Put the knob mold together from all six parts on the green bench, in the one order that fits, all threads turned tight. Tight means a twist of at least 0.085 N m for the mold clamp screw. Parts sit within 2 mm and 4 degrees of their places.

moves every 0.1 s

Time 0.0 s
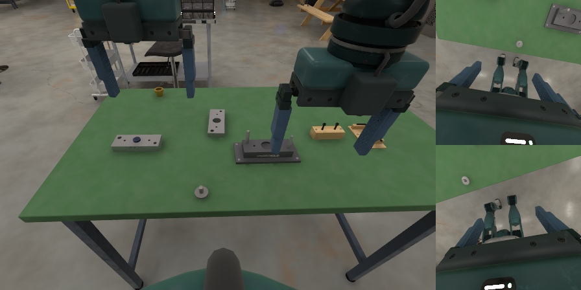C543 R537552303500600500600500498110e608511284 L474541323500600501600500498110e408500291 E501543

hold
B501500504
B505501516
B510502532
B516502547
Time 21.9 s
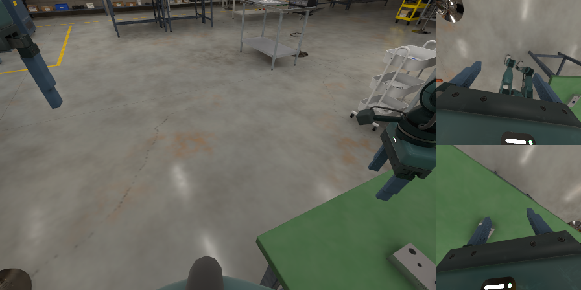C541 R589592322500600499534501594076e631534260 L423541315500600500597500526110e377512263 E495541

E374467
E354461
E344459
E345459
E357462
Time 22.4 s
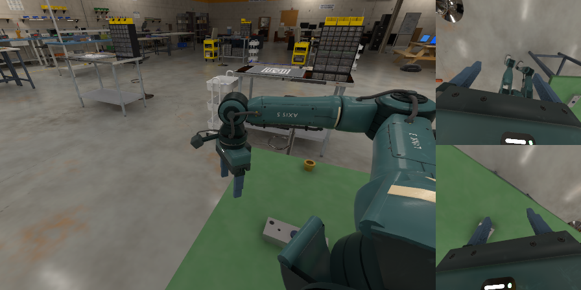C531 R509596355500600499465501594076e580539336 L387545242500600500557500582110e386516173 E452530

E379468
E409476
E444485
hold
hold
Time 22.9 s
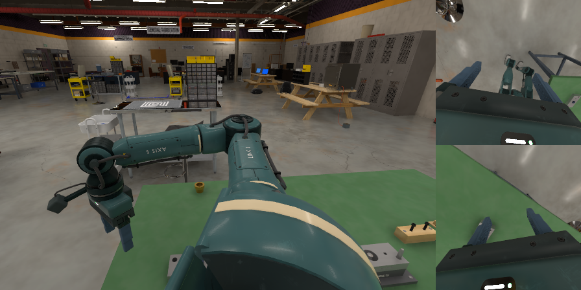C522 R444597343501600500423501563076e516539362 L395545184500600500508500600110e429517123 E425523

hold
hold
hold
hold
R505502511500491500486
R510503524500482500500
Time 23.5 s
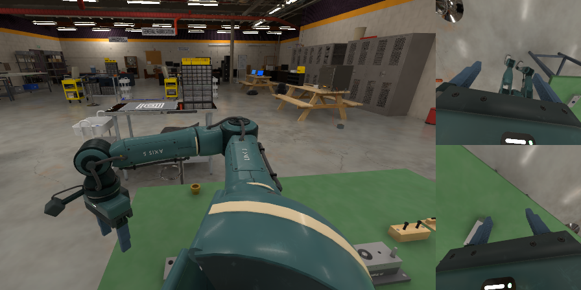C522 R443597345501600500416501555067e515540362 L396546182501600500506500600110e431517122 E425522

R516505537500472500500
R520506545500465500500
R522507550501461501500
R523507551501460501500
R523507551501459500500
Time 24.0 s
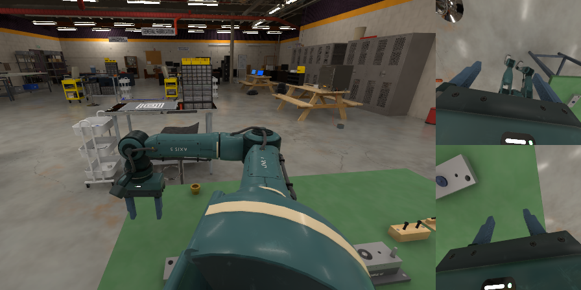C522 R455601369500600500400500493062e527546361 L396545182500600500506500600110e431517122 E425522

R522507551501459500500
R522507551501459500500
R522507551501460500500
R522507551501459500500
R523507552501459500500
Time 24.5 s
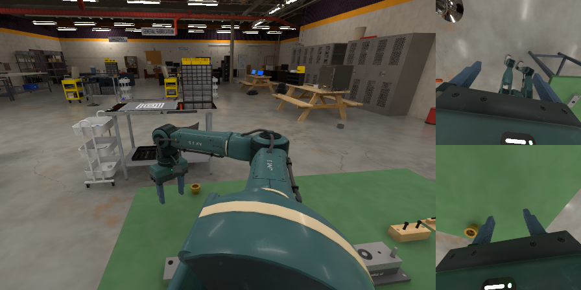C522 R466604393500600500426500433062e532548359 L396545182500600500506500600110e431517122 E425522

R523507552501459500500
R522507551501460500500
R521507550501460500500
R520506548501462500500
R516505540501468500500
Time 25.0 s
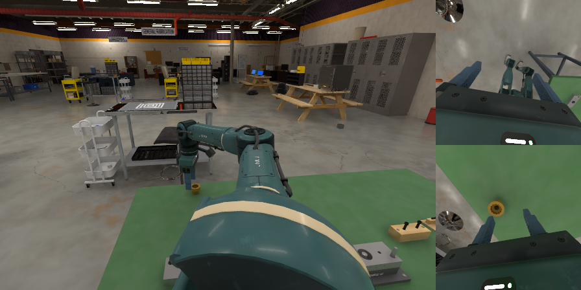C522 R479608421500600499495499400062e525546361 L396545182500600500506500600110e431517122 E425522

R511504528501477500500e477493503 Le500500500
R505502515501488500500
hold
hold
hold
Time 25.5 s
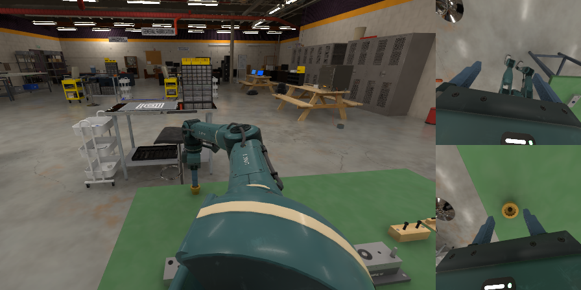C522 R481609427500600500510500400062e518544362 L396546182500600500506500600110e431517122 E425522

R500508498
R501517496
R501520497
R501518499
R500511500
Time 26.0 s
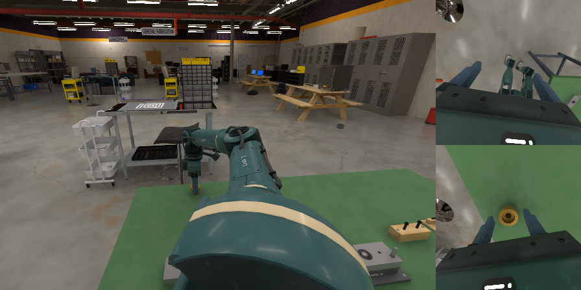C522 R482617425500600500510500400062e518545362 L396546182500600500506500600110e431517122 E425522

hold
hold
R500500500500500500466
hold
R500500500
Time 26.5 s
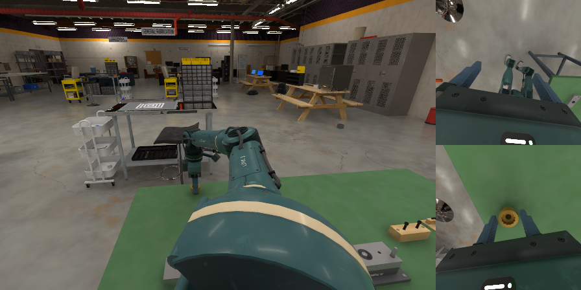C522 R482617426500600500510500400045e518546362 L396546182500600500506500600110e431517122 E425522

hold
hold
hold
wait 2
R500491500
R500481500
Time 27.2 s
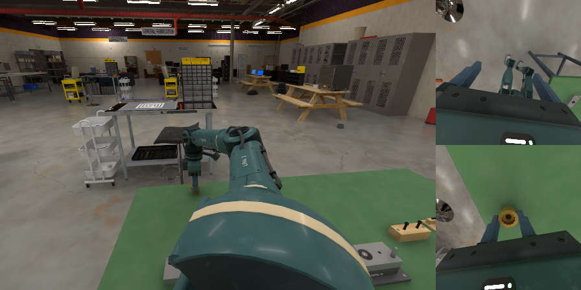C522 R482615426500600500510500400039e518545362 L396546182500600500506500600110e431517122 E425522

R500469500
R500460500
R500456500
R500458499
R500467499
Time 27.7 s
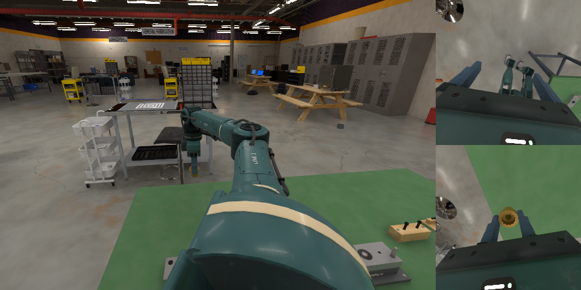C522 R482595425500600500510500400038e521543362 L396546182500600500506500600110e431517122 E425522

R500478500
R500489500
R500496500501500500500
hold
hold
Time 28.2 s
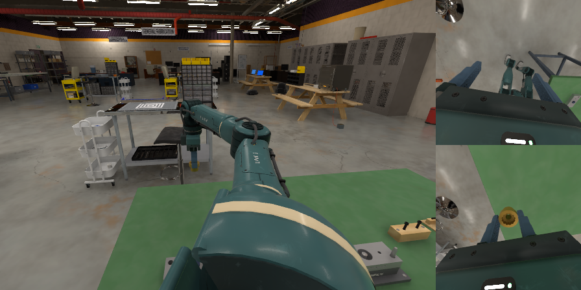C522 R482591425500600501510501400038e521542362 L396545182500600500506500600110e431517122 E425522

B499500499
B498499494
B495499484
B491498472
B486497460
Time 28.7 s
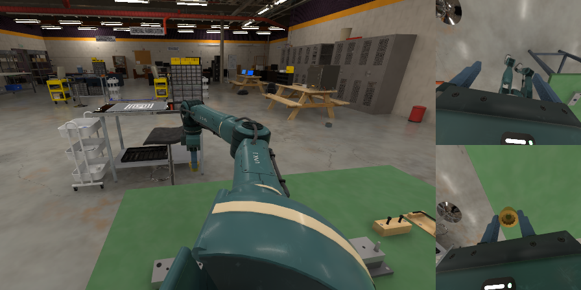C523 R482597426500600501509501400038e518548362 L395552183501600500507500600110e431523121 E425522

B482496450
B479496441
R500499500 B477496434
B476496428
B474495424
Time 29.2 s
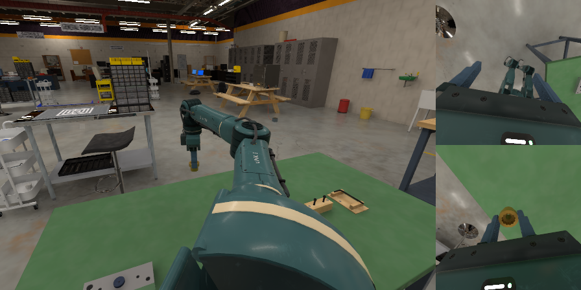C523 R487594424500600501508501400038e519546360 L397549182501600500508500600110e432521119 E425522

B473495421
B472495419
B473495420
B474495424
B475496428
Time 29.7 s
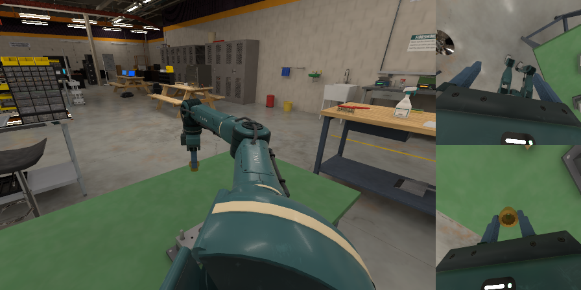C522 R485594425500600500508500400038e518546361 L395549183501600500508500600110e431521120 E425522

B478496435
B481497442
B484497452
B487497462
B491497473
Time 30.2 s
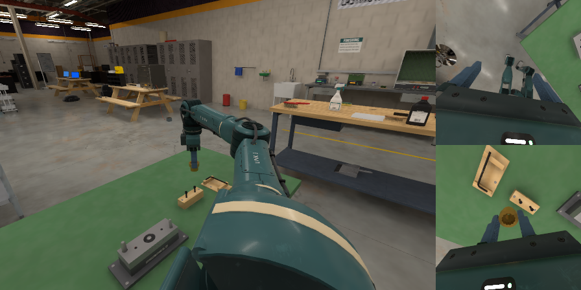C522 R481592425500600500510501401038e518544361 L396547181500600500506500600110e432518120 E425522

B495499485
hold
hold
hold
hold
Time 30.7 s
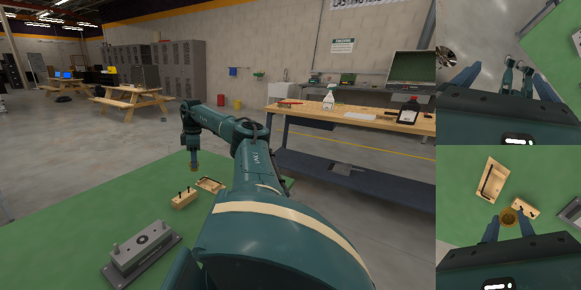C522 R478592425500600501511501401038e518544361 L396547180501600500505500600110e432518120 E425522

hold
hold
hold
E507502
E529508
E561516
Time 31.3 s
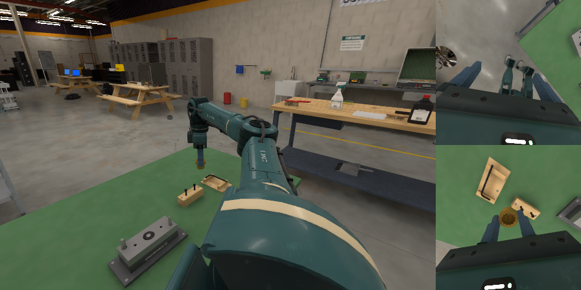C523 R484592425500600501508501400038e522543361 L395547183500600500508500600110e429518123 E427523

E595525
E618532
E625534
E614531
E586523
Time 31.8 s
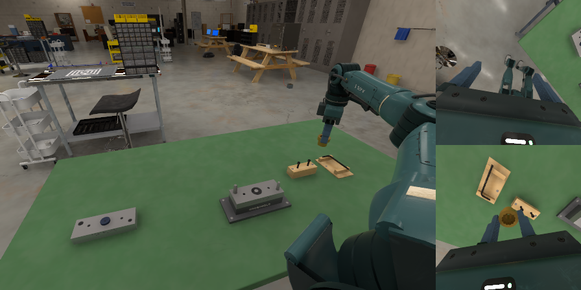C532 R596591402500600500454501411038e594543327 L392546245500600500559500580110e389518175 E462532

hold
hold
hold
hold
hold
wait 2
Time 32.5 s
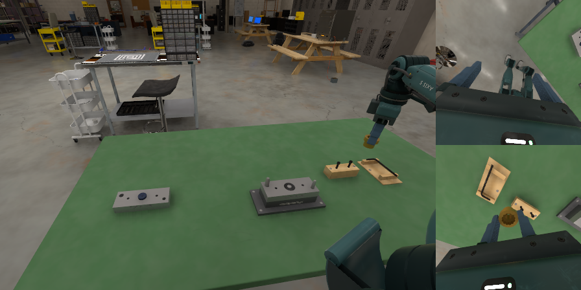C534 R620587386500600500438501421038e604539313 L390542269500600500573500568110e374514201 E469534

R488499495500497500500
R475499489500493500500
R462499483500489500500
R454500479500486501500
R449500476499485501500
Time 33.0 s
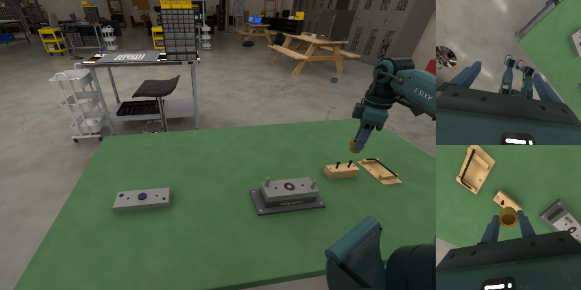C534 R603587379501600501453501412038e609543305 L390542269500600500573500568110e374514201 E469534

R447500476499485501500
R447500476499485501500
R447500476499485501500
R447500476499485500500
R448500476499484500500
